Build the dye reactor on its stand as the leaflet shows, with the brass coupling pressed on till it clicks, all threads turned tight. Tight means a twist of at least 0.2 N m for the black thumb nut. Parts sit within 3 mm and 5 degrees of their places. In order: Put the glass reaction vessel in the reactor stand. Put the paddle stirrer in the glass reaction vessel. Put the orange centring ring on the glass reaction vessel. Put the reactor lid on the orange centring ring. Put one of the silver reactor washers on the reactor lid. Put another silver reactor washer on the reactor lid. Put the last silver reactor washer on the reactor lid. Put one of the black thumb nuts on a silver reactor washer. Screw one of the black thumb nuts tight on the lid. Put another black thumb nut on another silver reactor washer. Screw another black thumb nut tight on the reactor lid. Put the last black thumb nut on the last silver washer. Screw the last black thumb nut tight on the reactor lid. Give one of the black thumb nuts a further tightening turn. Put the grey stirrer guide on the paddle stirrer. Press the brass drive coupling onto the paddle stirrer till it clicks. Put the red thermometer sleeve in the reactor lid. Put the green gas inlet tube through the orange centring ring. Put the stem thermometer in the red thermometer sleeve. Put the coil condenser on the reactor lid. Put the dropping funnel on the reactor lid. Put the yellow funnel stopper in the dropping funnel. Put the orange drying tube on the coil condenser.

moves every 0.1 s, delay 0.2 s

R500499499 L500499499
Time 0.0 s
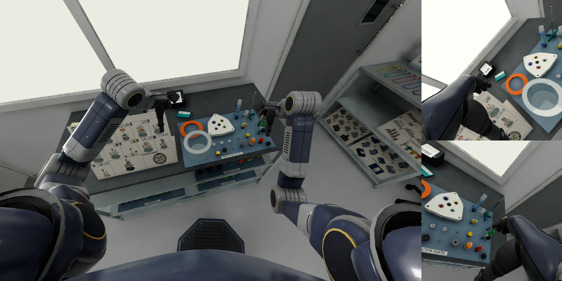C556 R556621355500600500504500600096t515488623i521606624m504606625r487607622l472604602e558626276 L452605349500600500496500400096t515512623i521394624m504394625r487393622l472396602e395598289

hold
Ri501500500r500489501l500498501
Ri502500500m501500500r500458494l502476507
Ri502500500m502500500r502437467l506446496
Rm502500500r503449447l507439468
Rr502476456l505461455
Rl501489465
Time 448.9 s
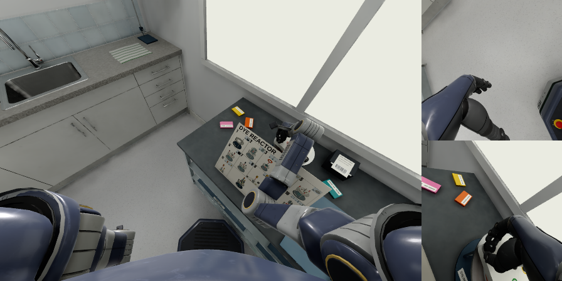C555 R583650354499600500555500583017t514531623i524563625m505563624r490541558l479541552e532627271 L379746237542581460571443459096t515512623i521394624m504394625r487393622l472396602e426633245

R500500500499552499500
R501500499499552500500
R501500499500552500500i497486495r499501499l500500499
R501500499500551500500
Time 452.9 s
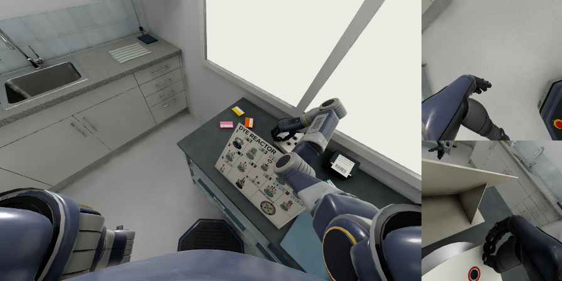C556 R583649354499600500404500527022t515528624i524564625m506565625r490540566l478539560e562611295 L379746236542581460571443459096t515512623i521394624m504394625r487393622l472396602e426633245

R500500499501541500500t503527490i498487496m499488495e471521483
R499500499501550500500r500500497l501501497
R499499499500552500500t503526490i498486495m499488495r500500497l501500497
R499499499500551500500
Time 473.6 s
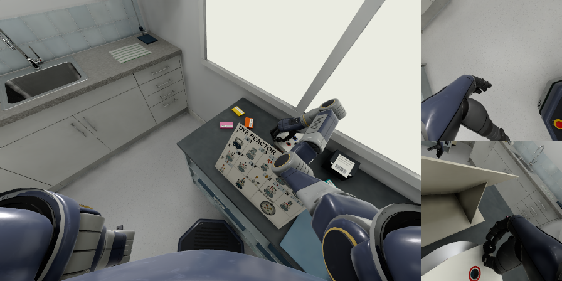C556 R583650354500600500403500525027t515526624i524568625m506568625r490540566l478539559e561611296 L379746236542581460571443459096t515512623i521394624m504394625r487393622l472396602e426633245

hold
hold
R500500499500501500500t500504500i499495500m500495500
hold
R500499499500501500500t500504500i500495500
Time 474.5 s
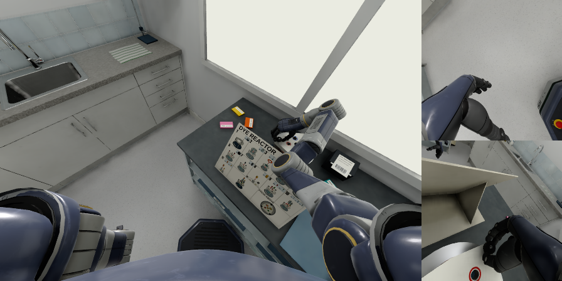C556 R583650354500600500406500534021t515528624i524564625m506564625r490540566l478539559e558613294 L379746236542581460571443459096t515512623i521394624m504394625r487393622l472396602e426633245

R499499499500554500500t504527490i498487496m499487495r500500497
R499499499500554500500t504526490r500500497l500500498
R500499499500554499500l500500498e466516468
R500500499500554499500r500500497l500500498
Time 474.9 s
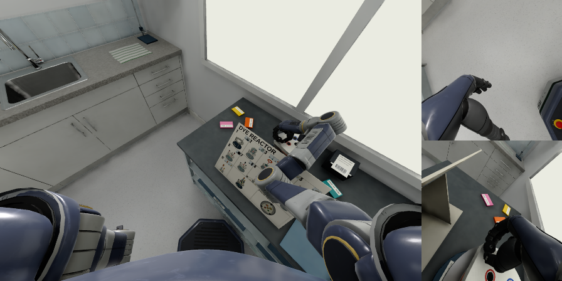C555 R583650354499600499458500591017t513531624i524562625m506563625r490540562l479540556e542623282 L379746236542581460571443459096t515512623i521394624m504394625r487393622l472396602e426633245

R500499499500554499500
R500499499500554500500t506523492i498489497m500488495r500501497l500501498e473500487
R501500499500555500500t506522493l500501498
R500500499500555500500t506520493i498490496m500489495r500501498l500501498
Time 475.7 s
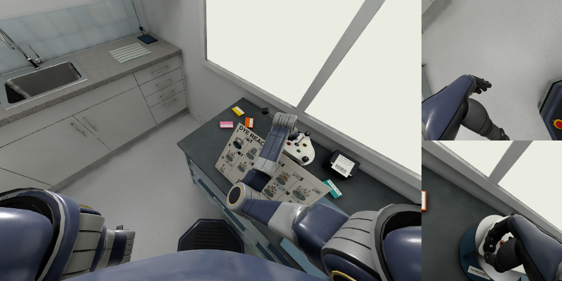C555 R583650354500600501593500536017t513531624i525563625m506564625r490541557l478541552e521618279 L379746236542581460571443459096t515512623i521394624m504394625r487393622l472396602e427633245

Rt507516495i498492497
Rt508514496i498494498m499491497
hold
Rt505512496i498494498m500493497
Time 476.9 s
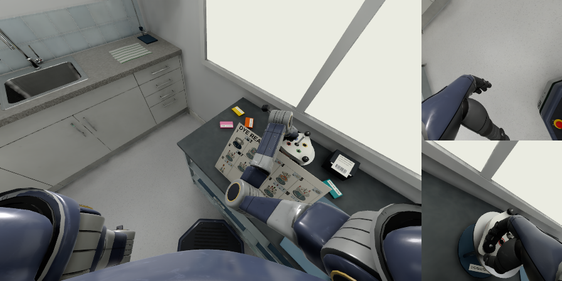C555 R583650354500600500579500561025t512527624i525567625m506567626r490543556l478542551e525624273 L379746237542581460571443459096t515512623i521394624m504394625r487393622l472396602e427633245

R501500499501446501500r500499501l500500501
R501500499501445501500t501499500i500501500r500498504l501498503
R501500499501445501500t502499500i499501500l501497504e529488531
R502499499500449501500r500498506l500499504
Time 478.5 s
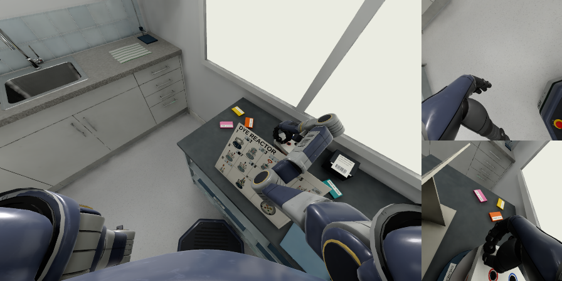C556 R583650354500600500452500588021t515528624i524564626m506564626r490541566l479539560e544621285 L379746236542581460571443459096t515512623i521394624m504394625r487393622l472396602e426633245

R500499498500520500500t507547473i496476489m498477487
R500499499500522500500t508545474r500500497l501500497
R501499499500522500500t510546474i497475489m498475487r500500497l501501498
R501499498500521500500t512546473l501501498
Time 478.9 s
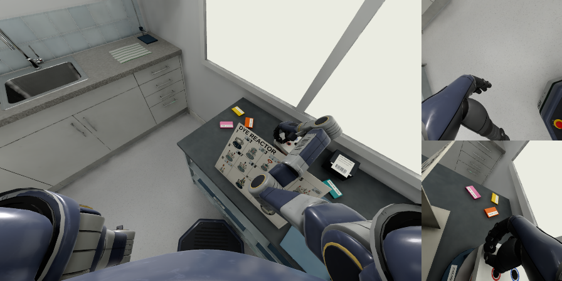C556 R583650354500600500473500596017t511531623i521563625m509563625r490541563l479539557e540624280 L379746236542581460571443459096t515512623i521394624m504394625r487393622l472396602e426633245

R501499498500521500500t515544475i499477490r499500497l500500498e487503490
R501499499500522500500t516540479i499479491m498479489l500500498
R501499499500522499500t516536483i499481493m499481491r500501497l500500498
R501499499500521499500t515534485i499483494m500484493r500501497l500501498
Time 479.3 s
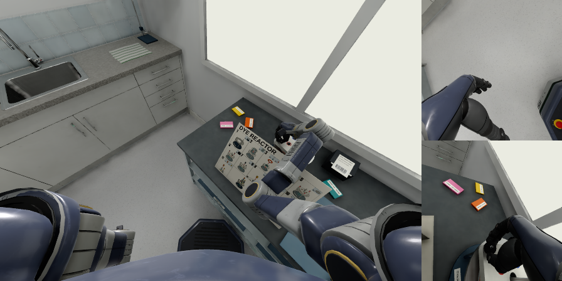C556 R583650354499600500505500600015t508532623i522562625m506562624r490541560l479540554e535625275 L379746236542581460571443459096t515512623i521394624m504394625r487393622l472396602e427633245

R500499499500521500500t514531486i498484494m502487494
R500499499500522500500t513529488i497485494m501488494r500501498l500501499
R500499499500522500500t511525490i497487495m501488494l500501499
R500499499500521500500t510524492i497488496m500488495r500501499e487496501
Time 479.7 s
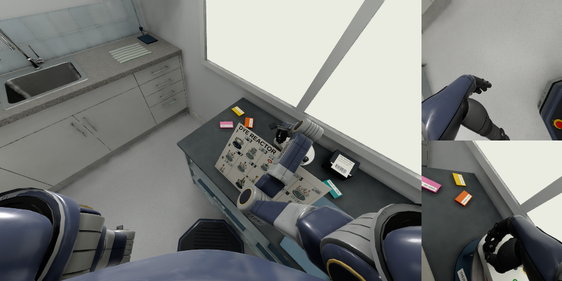C555 R583650354500600500536500593016t512531623i525562625m505562625r490541557l478541552e530626272 L379746237542581460571443459096t515512623i521394624m504394625r487393622l472396602e426633245

R501499499500521500500t510525491i497487496m500487495r499501499
R501499499500522500500t510528489i497486495m499485493
R501500499500517500500
R501500499500508500500
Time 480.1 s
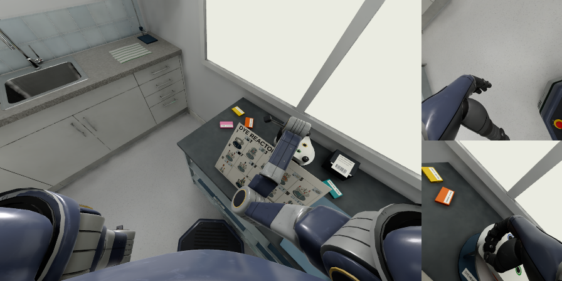C556 R583650354500600500564500577016t513531624i525562625m506563625r490543556l478542551e526624273 L379746236542581460571443459096t515512623i521394624m504394625r487393622l472396602e427633245

R501499499500503500500t511529488
Rt511530487i496485494m501484493
hold
R501499499500500500500t506516495i498492497m500492497
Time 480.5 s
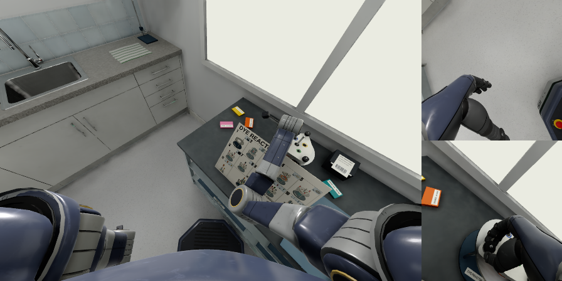C555 R583650354500600500572500569016t514531624i525561625m505563625r490543556l478542551e525624273 L379746236542581460571443459096t515512623i521394624m504394625r487393622l472396602e427633245

R501499499500499500500t499500500i501500500m498500500
R501500499500489500500t500499500i500501500m498501500
R501500499500473500500t500498500i500503500m499503500
R501500498500462501500t501497500i500504500m500504500
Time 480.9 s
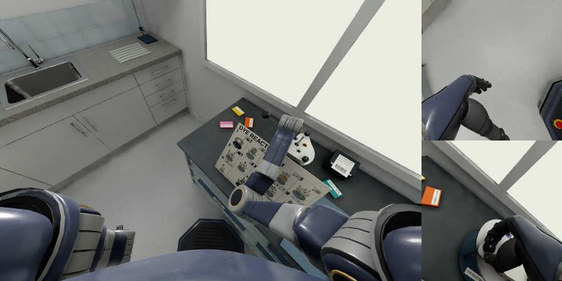C555 R583650354500600500570500572018t512529624i526562625m505564625r490543556l478542551e526624273 L379746236542581460571443459096t515512623i521394624m504394625r487393622l472396602e427633245

R501500498500458501500
R501500499500457500500t500498500i500502500m500501500
R501500499500457500500t501499500i499502500m501500500r500499502l500499501e520493521
R501500499500457501500r500498506l501498505
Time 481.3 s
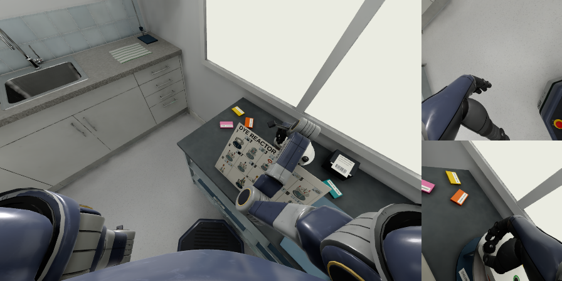C555 R583650354500600499521500598025t513527624i526566625m504568625r490543556l478542551e534626275 L379746237542581460571443459096t515512623i521394624m504394625r487393622l472396602e427633245

R500499500501457501500i499501500r500499504l500499503
R501499499501467501500i499500500m501500500r501498504l501499506
R501499498501484500500t501500500i499500500r500499505
Rl501499504
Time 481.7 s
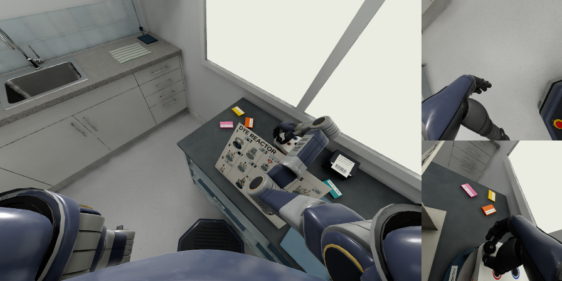C556 R583650354500600500459500591026t514526624i525568625m505568625r490541560l478540555e544621284 L379746236542581460571443459096t515512623i521394624m504394625r487393622l472396602e426633245

R500499498500500500500
R500499499r500500502
Rt500504500i500495500m500495500
R501500500500501500500
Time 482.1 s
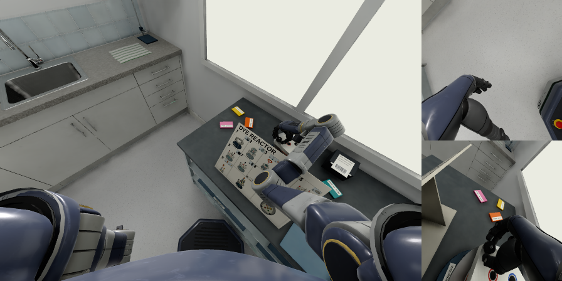C555 R583650354500600500452500587026t515526624i524568625m506567625r490540565l479539559e545621285 L379746237542581460571443459096t515512623i521394624m504394625r487393622l472396602e426633245

Ri500495500m500495500r500501500
R500500499500502500500t501507498i499497499m500496498
R500500498500506500500t503526490i498488495m499488494r500501498l500500498
R500500498500514500500t505542478i497479491m499480489r500500497
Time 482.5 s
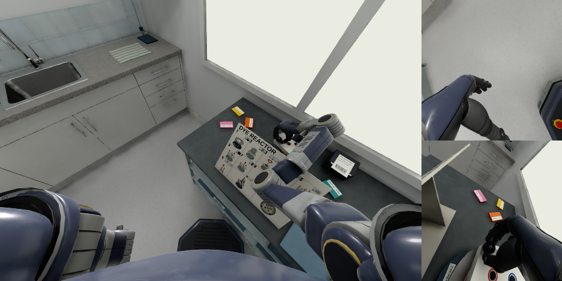C555 R583650354500600500453500588020t515528624i524564626m506564626r490540566l479539559e544621285 L379746236542581460571443459096t515512623i521394624m504394625r487393622l472396602e426633245

R500499499500520500500t507546474i496476490m499477488r500500497l501500497
R500499499500521500500m499476488r500500497e485504490
R501499500500521500500t510545474i497476490m499476487r500500497l501501498
R503499500500522500500t512546473i502475489r500500497l500500498
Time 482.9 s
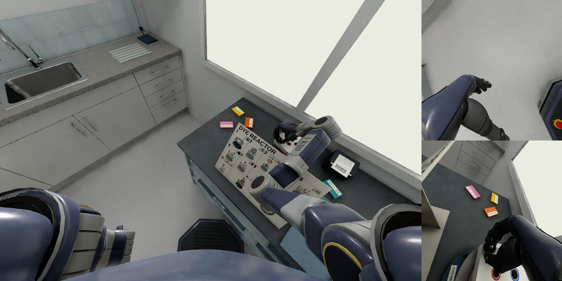C555 R582650354500600500473500596017t511531623i520563625m506563625r490540563l479539557e539623281 L379746237542581460571443459096t515512623i521394624m504394625r487393622l472396602e426633245

R502499499500522500500t512545475m500478489r500500497l500500498
R502500498500522499500t513542478i502478491m500480490l500500498
R500499499500521500500t512537482i499481492m502485493r500501497l500501498
R499499499500521500500t512531486i497483494m504492496l500501498
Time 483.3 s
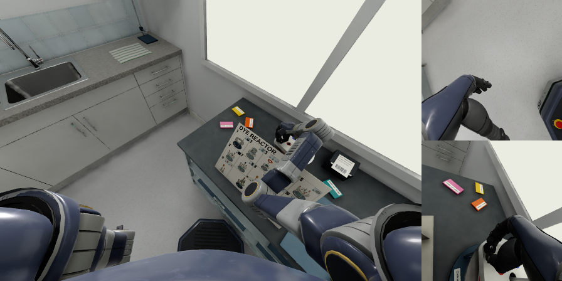C556 R583650354500600500505500600013t509532623i523562625m502559623r490540560l479540554e534625275 L379746236542581460571443459096t515512623i521394624m504394625r487393622l472396602e426633245

R498499500500521500500t511526489i496485495m502493497l500501498
R497499500500521500500t512522492i496487496m501494497r500501499e487499496
R498499500500521500500t513519494i496488496m500494498l500501499
R498499500500521500500t514516495i496489496m500494498r499501499
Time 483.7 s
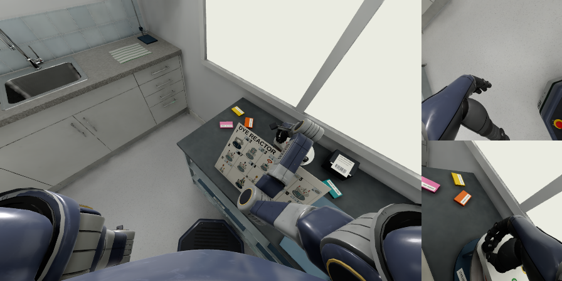C555 R583650354500600500537500593013t509533623i526563625m506560624r490541557l478541552e530626272 L379746237542581460571443459096t515512623i521394624m504394625r487393622l472396602e426633245

R496499501499521500500t514514496m500496499r499501499
R496499501499521500500t515514496i497488496m500497499
R496499501500517500500t515520493i497486495m500495498
Rt514524490i497484494m500492496r500501500
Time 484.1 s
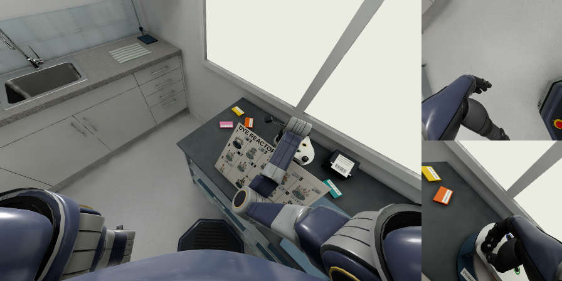C555 R583650354500600500567500574015t510532623i525563625m506560625r490542556l478542551e526624273 L379746237542581460571443459096t515512623i521394624m504394625r487393622l472396602e426633246

Rt515526489i496483494m499490495
Rt516528488i496482493m499489495
Rt516530486i496480492
Rt508515495i499489497m500497499
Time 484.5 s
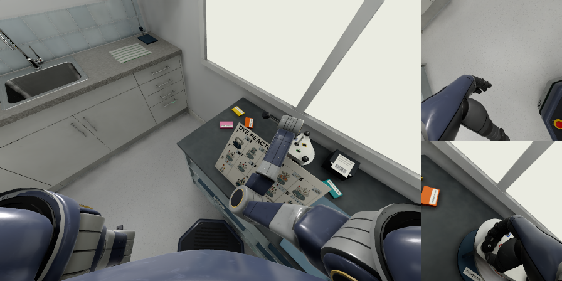C555 R583650354501600500572499569013t510533623i524564625m506558623r490543556l478542551e525624273 L379746237542581460571443459096t515512623i521394624m504394625r487393622l472396602e426633246

R496499503500498501500t499499500i501500500m501504501
R496499503500488501500t499498500i500501500m501505501
R496500502500472501500t499497500i500503500m501506501
R497500501500460501500t501497500i500503500m500505501
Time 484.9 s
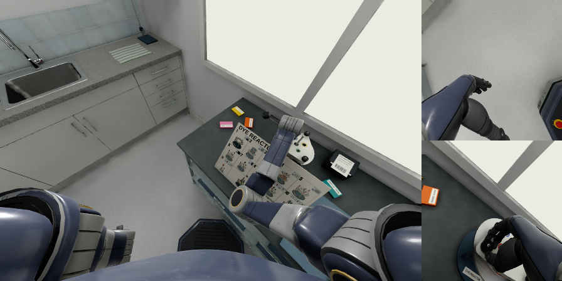C555 R583650354500600500570500571015t510532623i525565626m506558623r490543556l478542551e526624273 L379746237542581460571443459096t515512623i521394624m504394625r487393622l472396602e426633246

R498500500500456500500t501497500m500503500e518501508
R499499499500457500500
R500499499500457501500
R501500499500457501500
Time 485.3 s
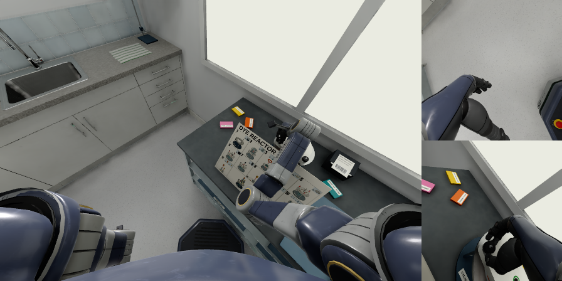C555 R582650354500600500520500598024t510528623i525568626m506565624r490543556l478542551e534625275 L379746237542581460571443459096t515512623i521394624m504394625r487393622l472396602e426633245

R502500498501458500500
R502499498501467500500
R501499499501484500500
hold
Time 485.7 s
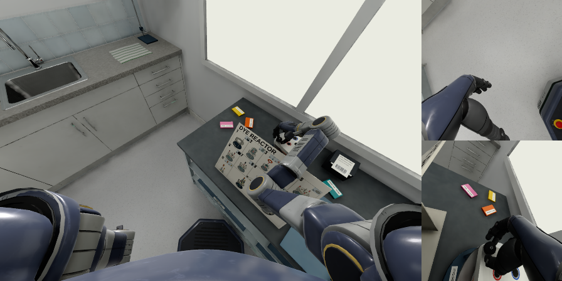C556 R583650354500600500459500591025t510527623i525568626m506565624r490543556l478542551e544622284 L379746236542581460571443459096t515512623i521394624m504394625r487393622l472396602e426633245

Rr500499501l500500501
Rt502500500m500501500r500498503l500499503
Rl501498502
Rm500501501l501499502
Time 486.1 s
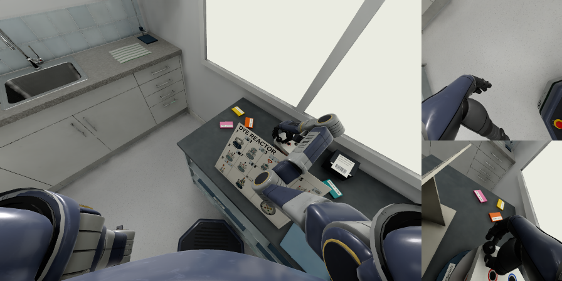C555 R583650354500600501452500588025t510527623i525568626m506565624r490542557l478542551e545621285 L379746236542581460571443459096t515512623i521394624m504394625r487393622l472396602e426633245

R501500498r500500501
hold
Rt501499501i499500500r500500502l500500502
hold
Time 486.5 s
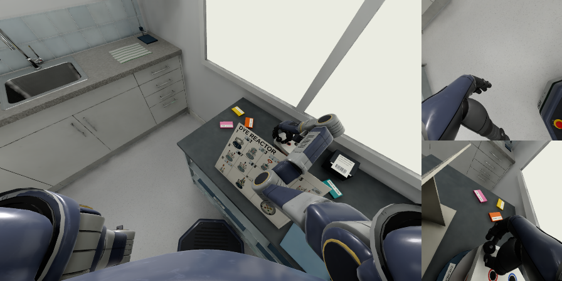C556 R583650354500600500452500588025t512527623i525568626m506566625r490541559l478540554e545621284 L379746236542581460571443459096t515512623i521394624m504394625r487393622l472396602e426633245

hold
Rt502504500i500493499m500495500r500499505l501499504
R501499499500501500500t502505500l501499504
Ri500494500m501500500
R501500499500503500500t501500500i499499500m500499499
R500500498500510501500t502519494i498491497m500490496r500500499l500500499e491501497
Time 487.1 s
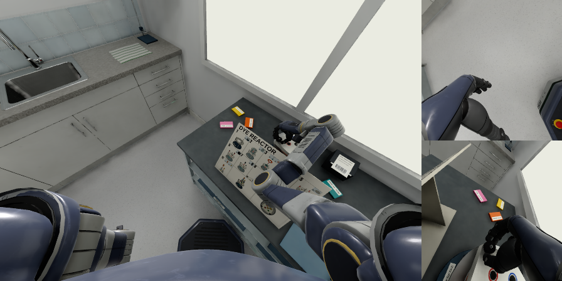C556 R583650354500600500453500588021t514528624i525564625m506564626r490540565l479539559e545621284 L379746236542581460571443459096t515512623i521394624m504394625r487393622l472396602e426633245

R500500498500517500500t504535484i497482492m499481491r500500497l500500497
R501499499500521500500i497482493l501500497
R501499499500522500500t506534485m499481492r500500497
R501499499500521500500r500500497l501501498
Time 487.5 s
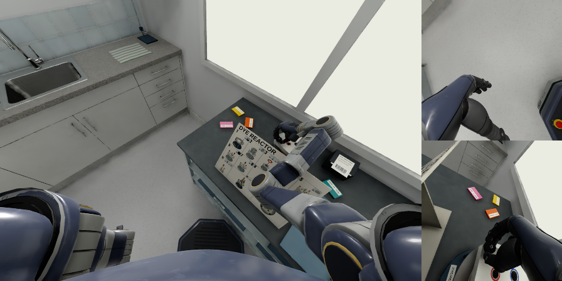C556 R583650354500600500469500595016t513531623i525562625m507564625r490540564l479539557e540623281 L379746236542581460571443459096t515512623i521394624m504394625r487393622l472396602e426633245

R501499499500521500500t510537482i496482493m498478490l500500498
R502499499500522500500t512539480i496481492m497477488r500500497l500500498
R503499499500522500500i497483493r500501497l500500498
R503499499500522500500t515535484i497485494m496479490l500501498
